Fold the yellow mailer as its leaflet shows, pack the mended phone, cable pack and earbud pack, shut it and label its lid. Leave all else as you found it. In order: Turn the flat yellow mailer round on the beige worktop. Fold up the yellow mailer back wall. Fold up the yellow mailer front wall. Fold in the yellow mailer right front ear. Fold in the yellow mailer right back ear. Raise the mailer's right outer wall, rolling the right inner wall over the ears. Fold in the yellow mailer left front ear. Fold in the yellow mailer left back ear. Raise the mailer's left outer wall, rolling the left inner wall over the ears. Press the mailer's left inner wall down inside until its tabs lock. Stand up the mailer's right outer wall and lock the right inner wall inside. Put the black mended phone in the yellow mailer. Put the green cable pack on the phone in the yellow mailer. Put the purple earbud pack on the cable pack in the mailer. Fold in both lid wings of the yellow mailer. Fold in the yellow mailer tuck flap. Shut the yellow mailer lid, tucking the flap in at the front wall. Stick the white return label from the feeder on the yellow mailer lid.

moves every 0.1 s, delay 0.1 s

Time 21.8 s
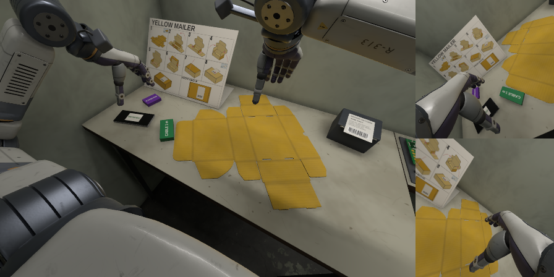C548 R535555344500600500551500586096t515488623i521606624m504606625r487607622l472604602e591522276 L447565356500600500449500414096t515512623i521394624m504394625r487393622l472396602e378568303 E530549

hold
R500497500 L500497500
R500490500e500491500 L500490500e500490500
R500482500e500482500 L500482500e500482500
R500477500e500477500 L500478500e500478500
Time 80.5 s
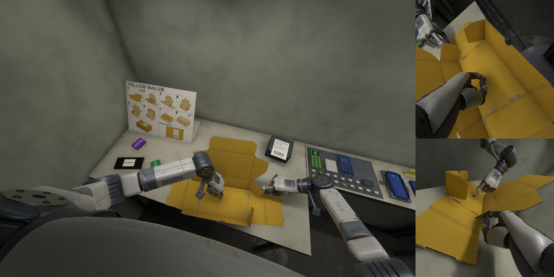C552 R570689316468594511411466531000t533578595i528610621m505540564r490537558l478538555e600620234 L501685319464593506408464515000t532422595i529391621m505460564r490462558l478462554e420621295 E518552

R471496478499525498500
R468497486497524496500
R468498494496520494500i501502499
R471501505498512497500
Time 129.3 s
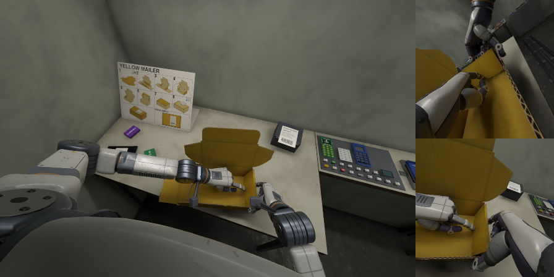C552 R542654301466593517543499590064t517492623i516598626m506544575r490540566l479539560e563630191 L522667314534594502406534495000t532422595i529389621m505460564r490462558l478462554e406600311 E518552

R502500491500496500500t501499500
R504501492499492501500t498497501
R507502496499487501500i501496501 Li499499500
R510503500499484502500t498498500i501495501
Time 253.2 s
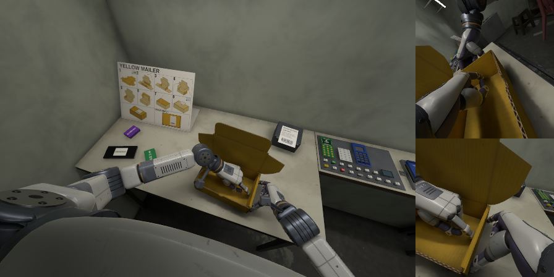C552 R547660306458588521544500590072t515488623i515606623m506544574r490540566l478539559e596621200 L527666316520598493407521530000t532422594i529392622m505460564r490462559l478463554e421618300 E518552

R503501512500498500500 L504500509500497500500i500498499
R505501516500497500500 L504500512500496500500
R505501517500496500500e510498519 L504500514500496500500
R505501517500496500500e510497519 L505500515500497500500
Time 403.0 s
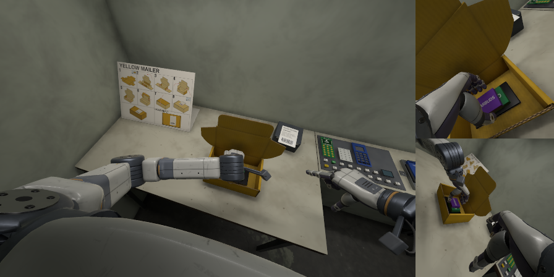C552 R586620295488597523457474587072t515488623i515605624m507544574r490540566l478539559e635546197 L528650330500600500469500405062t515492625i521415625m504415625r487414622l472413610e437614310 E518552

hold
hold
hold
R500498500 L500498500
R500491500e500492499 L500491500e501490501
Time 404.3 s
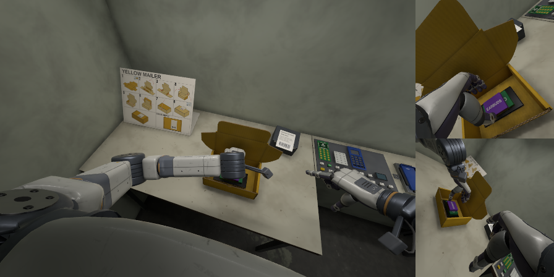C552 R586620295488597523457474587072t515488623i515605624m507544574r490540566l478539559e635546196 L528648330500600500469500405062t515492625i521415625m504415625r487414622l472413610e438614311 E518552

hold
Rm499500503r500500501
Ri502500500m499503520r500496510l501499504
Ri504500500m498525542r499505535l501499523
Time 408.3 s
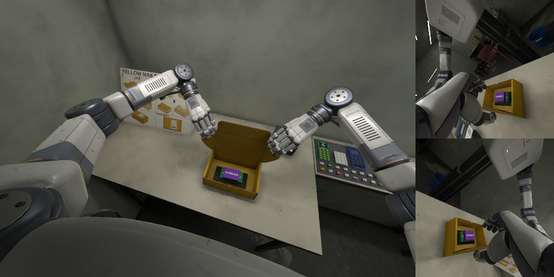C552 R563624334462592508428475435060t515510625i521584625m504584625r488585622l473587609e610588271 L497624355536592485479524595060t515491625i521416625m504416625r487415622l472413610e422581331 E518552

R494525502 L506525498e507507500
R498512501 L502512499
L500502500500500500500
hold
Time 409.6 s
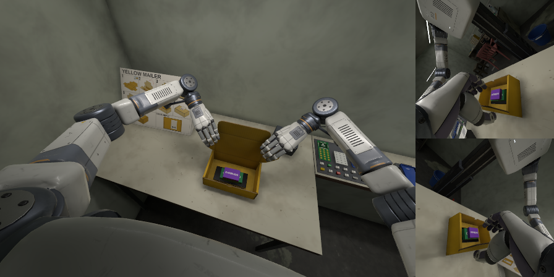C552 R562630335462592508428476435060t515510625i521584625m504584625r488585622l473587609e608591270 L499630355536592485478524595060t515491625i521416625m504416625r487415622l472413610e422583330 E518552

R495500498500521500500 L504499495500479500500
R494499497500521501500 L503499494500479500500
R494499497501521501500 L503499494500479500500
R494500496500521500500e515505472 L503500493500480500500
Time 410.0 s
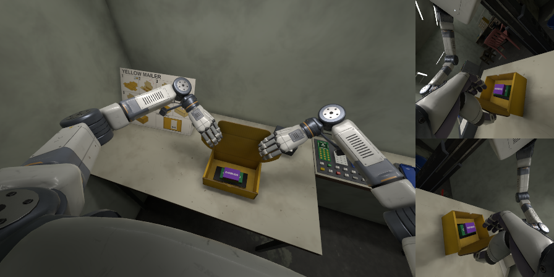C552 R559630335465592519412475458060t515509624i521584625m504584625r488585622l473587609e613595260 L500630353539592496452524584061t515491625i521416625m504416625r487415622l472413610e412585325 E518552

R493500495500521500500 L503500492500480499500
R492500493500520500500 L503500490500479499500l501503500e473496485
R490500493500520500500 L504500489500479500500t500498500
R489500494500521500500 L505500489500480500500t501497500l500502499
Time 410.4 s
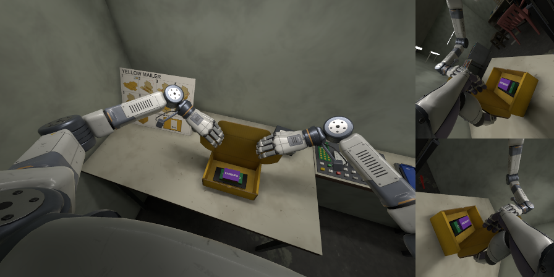C552 R557630333473592528404476486062t514508624i521584625m504584625r488585622l473587609e618597249 L502630350538592507430524567062t514493624i521416625m504416625r487415622l473414610e401584319 E518552

R488500495500521501500t502503500 L507501489500479500500t501496500l499499499
R487500497500521501500l498500501 L509501490500479500500l498497499
R484501498500520500500t503504500 L512500489500479500500t502495500
R481501499500519500500t503505500 L514500489500481499500t502495500l498498500
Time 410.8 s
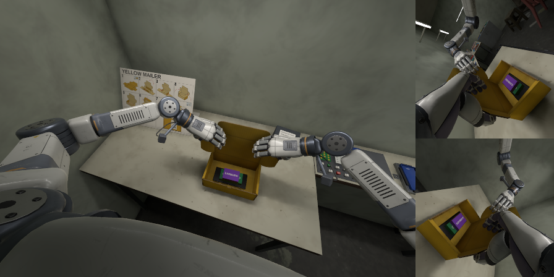C552 R552630331482592535404476514063t514507624i521584625m504584625r488585622l474587609e620598241 L504630347534592518413524543062t514493624i521416625m504416625r487415622l473414609e395582315 E518552

R480501501500516500500t503506500l497499500 L517500490500485499500t502494500l498499500
R479500503500512500500l498498500 L519500491500489500500t502494500l499501500
R480500505l497499500 L520500493l499501500
R483500506500501500500t504506500l497503499 L518500495500499500500t503495500
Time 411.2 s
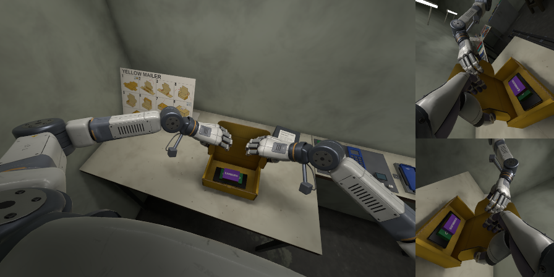C552 R546630332489592538409476532061t514508624i521584625m504584625r488585622l473584610e619600241 L510630343531592524407524527061t514492624i521416625m504416625r487415622l472413609e396582316 E518552

R489501505l497504499 L511501498
R498501502500498500500l498504499 L502501499500502500500l500499501
R511501496500490500500 L487501502500510500500
R524500491499482500500t501504500 L475500506500518500500l501500500
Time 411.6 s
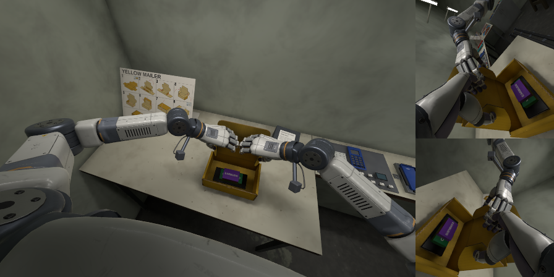C552 R542630333488592538408475531059t517511624i521584625m504584625r488585622l471588609e618600243 L514630341531592524407524528059t516490624i521416625m504416625r487415622l472412609e398583317 E518552

R531496490500477500500t499502500l501500500 L469495510500523500500
R531490493500475500500l502499500 L471490512500525500500t499499501
R527479495500480500500t498499501 L475479511500520499500
R521468496500488500500t498497500 L481468508500512499500t498503500e495485503
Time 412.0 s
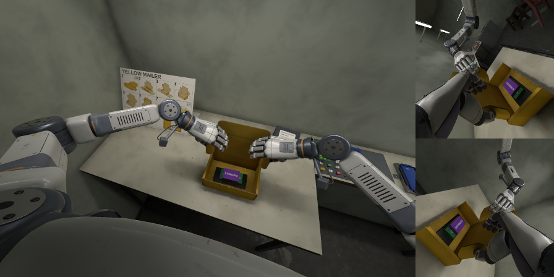C552 R552628329479592533403476505056t517513624i521584625m504584625r488585622l472588609e621596243 L504628344536592515418524552057t517487624i521416625m504416625r487415622l473413609e396581317 E518552

R516460495500494500500 L484460506500505500500e493480503
R513457495t499497500 L486457504500502501500
R509469497 L491469502
L497487501t500501500
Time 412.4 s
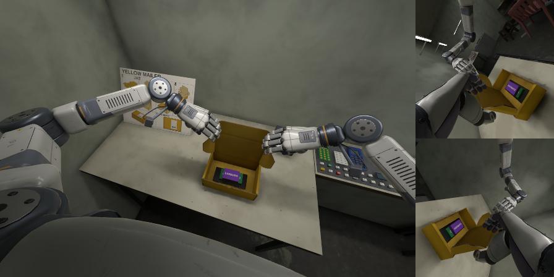C552 R559611327475592531403475494060t515510624i521584625m504584625r488585622l473587609e625588244 L496611347538592511425524561059t515490624i521416625m504416625r487415622l473413609e393573317 E518552

hold
R500501501
hold
R502501499497503502500t500501500i500499500m500499500r500497500l500497500 L497501501497497500500t500497500i500501500m500501500r500503500l500503500
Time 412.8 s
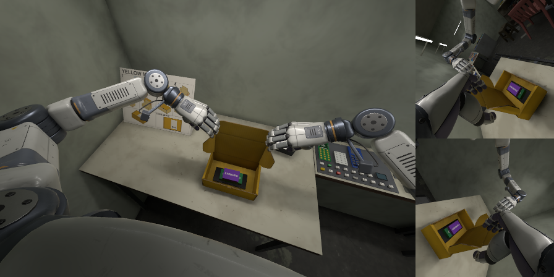C552 R560610327475592531403475494061t515509625i521584625m504584625r488585622l473587609e625588244 L496610347538592511424524561060t515491624i521416625m504416625r487415622l473413609e393573317 E518552

R509504499491510506500t500509500i500495500m500497500 L492504504489490500500t500490500i500505500m500503500
R515508499485516510500t500502500i500498500m500499500 L487507508482484500500t500496500i500502500m500501500l500502500
R518509500483519512500t500512499i500493500m500496500 L485509509479481500500t500501500m500502500
R517508500483519512500t500498500i500501500m500499500e505498484 L486509509479481500500t500504500
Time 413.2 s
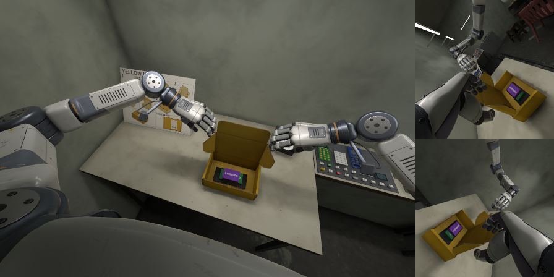C552 R563612326469593521407466513053t515513625i521581625m504583625r488583622l473584609e626589240 L492612349537593500416533544052t515485624i521419625m504417625r487418622l473416609e390574314 E518552

R517508499483519512500 L486509508479481500500
R516508498482519512500 L486508508479481500500
R515507499483519512500 L486507508479481500500
R515507499483519512500 L487507508479481500500
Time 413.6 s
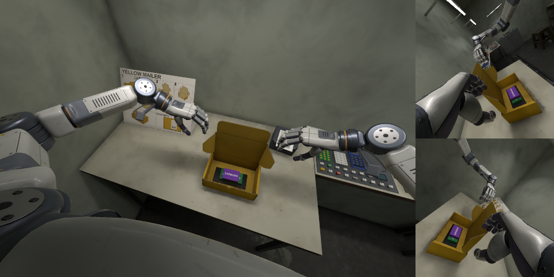C552 R570615325457590508422459546054t515512625i521581625m504581625r488582622l473584609e628588233 L487615352539590482409541508055t515488624i521418625m504418625r487418622l473416609e386574311 E518552

R515507499483519511500 L488506508480481500500
R515506499482519512500 L488506507479481500500e491494492
R513505500483519512500 L488505507479481500500
R513505500483519512500 L488505508479480500500
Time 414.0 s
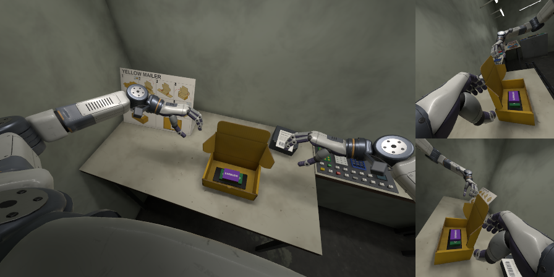C552 R575618325443582500445462575055t515512625i521582625m504581625r488582622l473584609e629587227 L482618354546583468412538471055t515488624i521418625m504418625r487418622l473416609e383572307 E518552

R513505500483519512500 L489505508479481500500
R513504500483518511500 L490504508480481500500
R513504501483519511500e506489490 L490504508480481500500
R513503502483519512500e506488491 L491504508480481500500
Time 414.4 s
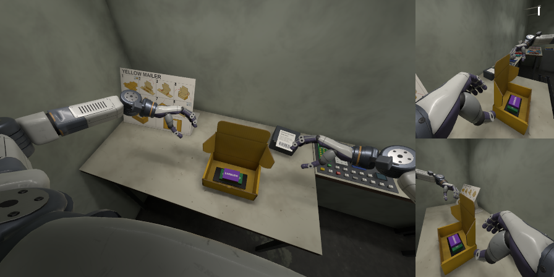C552 R580619325430571499474476593055t515512625i521582625m504582625r488582622l473584609e631584222 L478619357556572459425524439055t515488624i521418625m504418625r487418622l473416609e380570304 E518552

R511504502484518512500 L493504508480482500500
R506507504485516510500 L497507507482484500500
R496514505489512507500 L506514502487488500500
R485519508493507504500 L516520498492492500500
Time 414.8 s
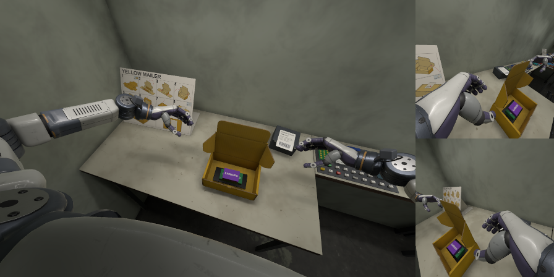C552 R583621326420560503500496600055t515512625i521582625m504582625r488582622l473584609e632582221 L476621360567560456442504418055t515488624i521418625m504418625r487418622l473416609e379570304 E518552

R475525509497503502500 L526524493496497500500
R470525510 L530525491e514514512
R469522509 L531522490e514512512
R470516508 L529516491
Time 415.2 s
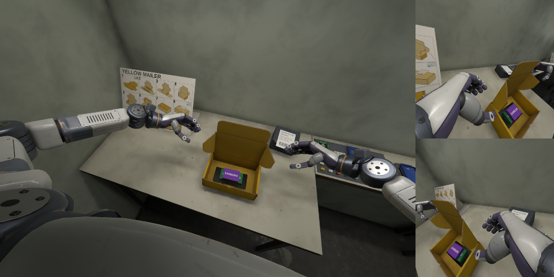C552 R573630330418557504504500600055t515512625i521582625m504582625r488582622l473584609e629588226 L487630357569557456446500416055t515488624i521418625m504418625r487418622l473416609e384575308 E518552

R472511508 L528511490
R472507508 L527507490
R473505508 L526505491
R474505507 L526504492
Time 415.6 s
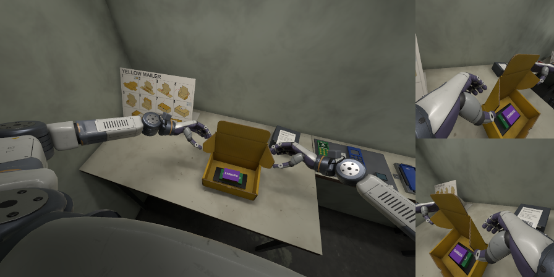C552 R561635333418557504504500600055t515512625i521582625m504582625r488582622l473584609e626592232 L498635353569558456446500416056t515489624i521418625m504418625r487418622l473416609e389579312 E518552

R476503507e497500516 L525503493
R476502507 L524503492t500498500
R477501508t499502499 L524501493
R480501506 L520501494t500497500
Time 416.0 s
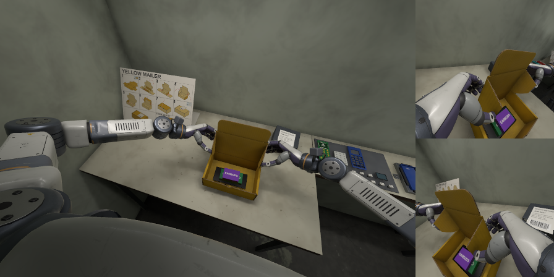C552 R551636336418558504504500600056t515510625i521582625m504582625r488582622l473584609e625592238 L508636350569558456446500416057t515490624i521418625m504418625r487418622l473416609e395579316 E518552

R489500504t500502499 L511500497
hold
hold
Rt502501501 L500500499t502499500
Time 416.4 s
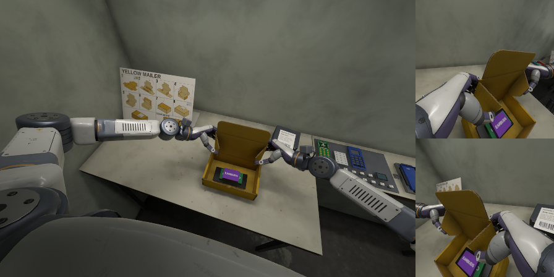C552 R547636337418558504504500600055t513512624i521582625m504582625r488582622l473584609e624592240 L512636349569558456446500416055t514488624i521418625m504418625r487418622l473416609e396578318 E518552

hold
hold
R499500501500502500500i500495500m500495500r500495500l500494500 L501500501500498500500t501500500i500505500m500505500r500505500l500506500
R499500502500503500500 L502500502500497500500
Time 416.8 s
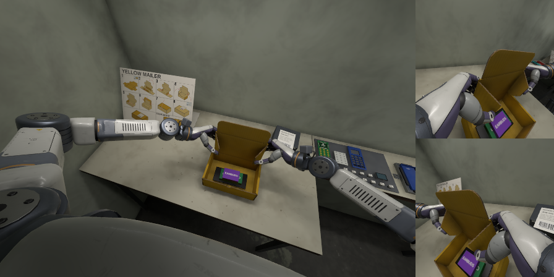C552 R547636338418558504505500600054t514512624i521581625m504581625r488582622l473583609e624592240 L512636349569558456446500416054t514488624i521419625m504419625r487419622l473417609e396578318 E518552

R499500503500503500500t501500500i500495500m500495500r500495500l500494500 L503500502500497500500i500505500m500505500r500505500l500506500
R499500503500503500500i500495500m500495500r500495500l500494500 L503500501500497500500i500505500m500505500r500505500l500506500
R499500503500503500500i500495500m500495500r500495500l500494500 L502500502500497500500i500505500m500505500r500505500l500506500
R499500503500503500500i500495500m500495500r500495500l500494500 L502501502500497500500i500505500m500505500r500505500l500505500
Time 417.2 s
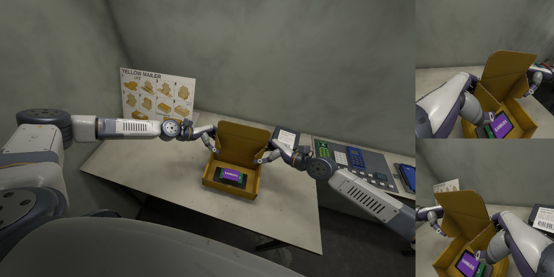C552 R547636339419558508509500600048t514511624i521574625m504574625r488575622l473575609e624592241 L513636350571558459450500413048t514488624i521426625m504426625r487426622l473426609e397576320 E518552

R499500503500503500500i500495500m500495500r500495500l500495500 L502500503500497500500i500505500m500505500r500506500l500505500
R499500503500503500500i500495500m500495500r500495500l500495500 L502500502500497500500i500505500m500505500r500506500l500505500
R499501503500504500500i500495500m500495500r500495500l500495500 L502501502500496500500i500499500m500505500r500506500l500505500
R499501504500504500500i500495500m500495500r500495500l500495500e498502500 L502501502500496500500m500505500r500506500l500505500
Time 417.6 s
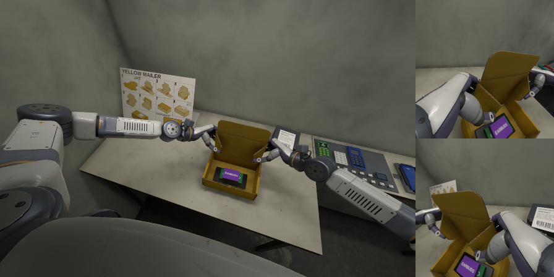C552 R547635340419558511514500599042t514511624i521568625m504568625r488569622l473568609e624592241 L514636351573558463454500411043t515489624i521430625m504432626r487433622l473431609e398573322 E518552

R499501503500503500500i500495500m500495500r500495500l500495500e498502500 L503500503500497500500m500506500r500506500l500505500
R500501503500503500500i500495500m500495500r500495500l500496500 L503500503500497500500t500496500i500501500m500501500r500502500l500502500
R499501503500503500500i500499500m500495500r500495500l500496500 L503501502500497500500t501483499i500508499m500502499
R499500503500503500500m500495500r500495500l499496500 L502500502500497500500t502472495i500514497m500504497
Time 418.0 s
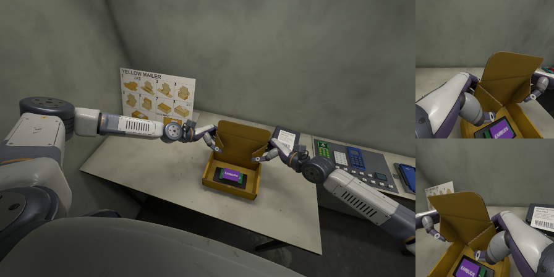C552 R547636341420558515518500598037t515511624i521564626m504562626r488562622l473563609e623594241 L515636351574558466458500409039t515487624i521430625m504436625r487437622l473435609e400571324 E518552

R499500503500503500500m500497500r500495500l499496500 L502500502500497500500t501480497i500509498m500503498
R499501503500503500500t501516498i500493498m500497498r500495500l500497500 L502500502500497500500t501485497i500510498m500510497r500505500l499505500
Rt502529495i499487496m500495497 Li500509498m501511498r500506500
R500500501t502536492i499483494m500493496 Lt500492498i500510498r500506500l500505500
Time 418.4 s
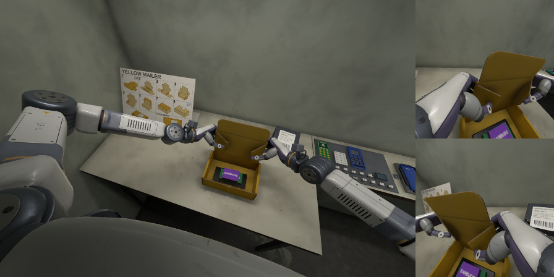C552 R546636342420557518521500598023t515521623i521559624m504558624r488557622l473559609e621597240 L516636352576557469462500408012t516468622i521441623m504442623r487440622l472439609e402568326 E518552

Rt502525493i499486494 Lt500490498i500509498m501509498r500505500l500505500
Rt501516495i499483494m500492498r500495500l500494500 Lt499490497r500504500l500505500
Rt500510497m500492499r500494500 Lt500490497i499507498m500507498r500505500l500505500
Rt500506499i501486496r500494500l500493500 Lt500489497i499507498m500508498r500504500l500504500
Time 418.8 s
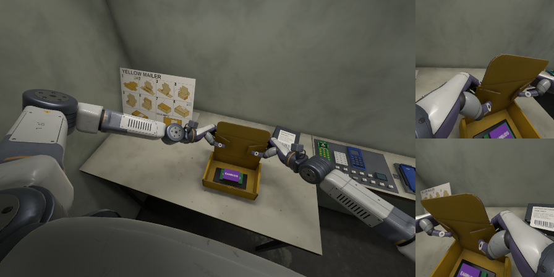C552 R546636343420557518522500598004t515534622i517552623m504553623r488553622l473555609e621597240 L516636352576557468461500408005t516466622i521446623m505447624r487446622l472444609e402568326 E518552

Rt501510498i502485496m501493499r500494499l500494500 Lt500488497i499508498r500504500l500503500
Rt501512496 Lt500487496m500508497l500503500
Rt501516495i499486495m501493498 L500500501t500484495i500508498m500509497r500504499l500503500
Rt501518494i500485494m500492497 Lt501481493i500509497m500509496r501505498
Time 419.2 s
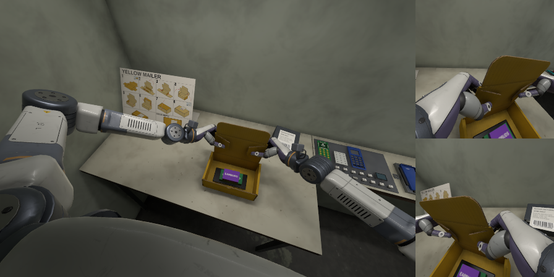C552 R547636343420558518522499598004t515531623i518549625m505550624r487549622l473549609e621597240 L516636352576558469461500408004t516467623i520448624m504449625r487449622l472448609e402568326 E518552

Rt501520494i501485494 Lt501477492i500511496m500510496r501505498
Rt501523492i501483492m500492496 Lt502474490i499511495m501510495r501505498
R499501499t500512497i499492496m501496498 L499500499t501486496i500505498m501505498r500502499
R499501497499498500500t500500499i499500500m501500500r500501500 L498500498500502500500t500500499i500499500m501500500r500499500
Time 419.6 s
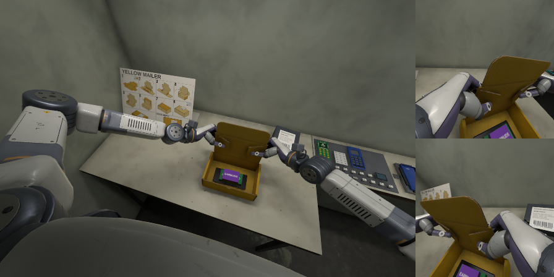C552 R547636343420558518522499598004t515530623i520549625m504549625r488548622l473549609e621597240 L516636352576557469461500408004t516467623i520449624m505449625r487450622l472449609e402568326 E518552

R500501496499496500500t500498500i499503500m500503500r500503500l500502500 L497500498500504500500t500502500i500497500m499498500r500497500l500497500
R502501496500496500500t500496500i499504500m500505500r500505500l500505500 L496500498500504500500t500504500i500496500m499496500r500495500l500495500
R503501496500496500500t500491500i499516499m500520502r500516500l499511500 L495500498500504500500t500509500i500487501m500480502r500483501l500484500
R503500496500496500500t499478500i499529499m500531499r500526501l499528501 L495500498500504500500t499523500i500479501m500469499r500475500l500471500
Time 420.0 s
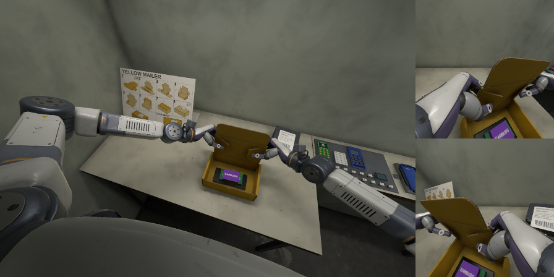C552 R547636341419557514517500599013t516526624i518554625m504553625r488552622l473552609e623594241 L515636351574557465457500410013t516472624i521445624m504445626r487446622l472446609e400571324 E518552

R502499496500496500500t499474500i501529498m500525499r500528500l499527501 L496500498500504500500t499526499i500471500m500475498
R501500497500496500500t500477499i502520500m500515499e505490504 L497500498500504500500t499523498i500481500m500486498r501489499l500484500
R502500497500496500500t500485498i503506501l501511499e504492503 L497500498500504500500t500514498i500492500m500497500r501492499l500493499
R502500497500496500500t501493498i502499501m500501500e502496500 L496500498500503500500t501501500l500497500
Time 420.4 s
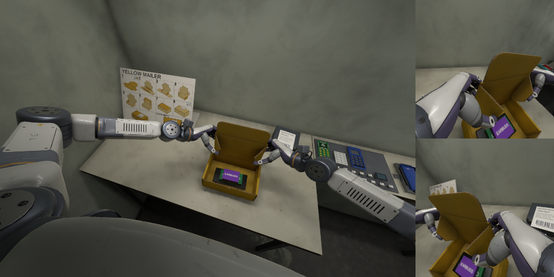C552 R548636339419558509511500599071t515497623i520584625m504582625r487582622l472581610e626588242 L513636350571558460451500413069t515501622i521417625m504417625r487422622l472417609e397576319 E518552

R503499496500496500500t500506501e501499497 L495500499500503500500t502493502
R506499495500497500500t500510502e501501495 L493500499499503500500t500491502r500498500
R511499494500497500500t500510502e502502490 L488499501500503500500t500493501
R517497493e503501487 L483497504500503500500t499496500
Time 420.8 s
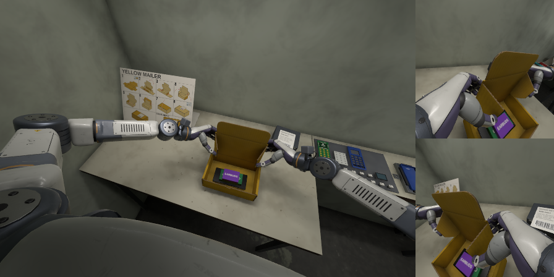C552 R550635337418558505506500600064t515503624i521582625m504582625r487582622l472584610e626589240 L510636350569558457447500415062t515494624i521418625m504418625r488418622l472416609e395579316 E518552

R523497492e504500483 L476496507
R529495491500499500500t500503500e506498480 L471495509t500497500
R533495490t500505500e506497480 L467495511t500496500
R535494490t500506500 L466494511
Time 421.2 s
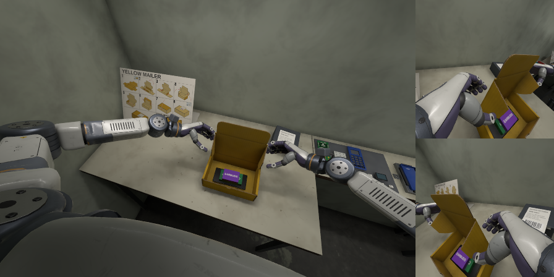C552 R560634334418558504505500600061t515506624i521582625m504582625r487583622l472584610e628588235 L500634353569558456446500416059t515491624i521418625m504418625r488418622l472416609e390579312 E518552

R536491490 L465491512e485490488
R537485490 L463485512e484485488
R539476488 L461475513e483481487
R541466487 L459466513e482477486
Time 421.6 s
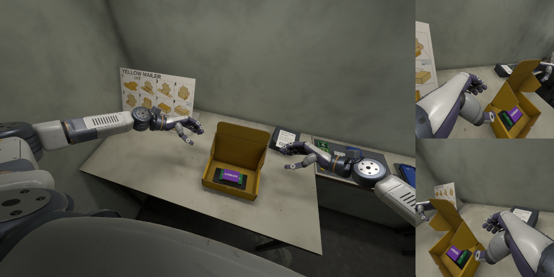C552 R577628329418558504505500600056t515511624i521582625m504582625r487583622l472584610e631583224 L483628358569558456446500416056t515489624i521418625m504418625r488418622l472416609e382574305 E518552

R533469489 L466469510
R517483495 L483483505
hold
hold
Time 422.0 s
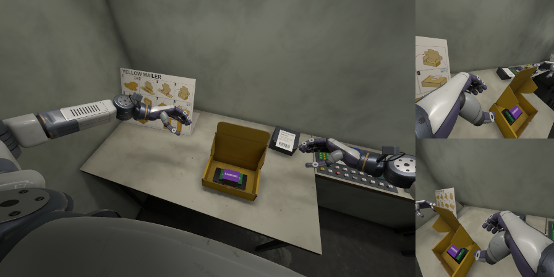C552 R586620326418558504504500600056t515511624i521582625m504582625r487583622l472584610e634578220 L474620361569558456446500416056t515489624i521418625m504418625r488418622l472416609e378569303 E518552

hold
R491496499505502494500t500494500i500506500m500507500r500506500l500506499 L499504493509506502500
R481491498511503488500t500482500i500518500m500518500r500518500l500513496 L498508484519512504500
R476487498514504484500t500477498i500523499m500523500r500523500l500516494 L497511480524515506500
